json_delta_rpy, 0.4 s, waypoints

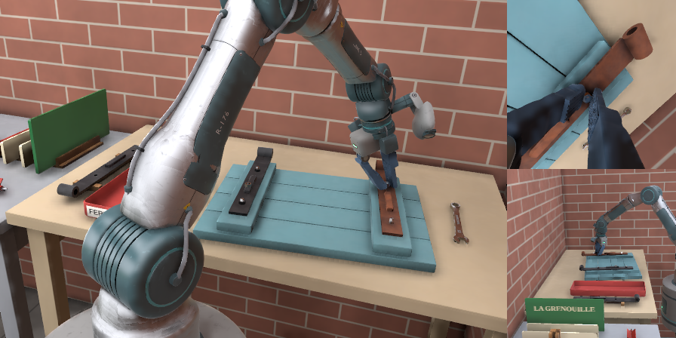R 583 -324 57, 20 -30 -93, 51 -78 36, 12. Base. Camera -460 -280 518, 88 23 -41, 27 -96 4

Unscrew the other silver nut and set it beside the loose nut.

{"arm": {"position": {"x": 2.1, "y": 2.9, "z": -5.6}, "rotation": {"roll": 0.1, "pitch": 0.3, "yaw": 28.6}, "grip": 0.12}, "base": {"forward": 0.0, "left": -0.1, "turn_left": 0.0}}
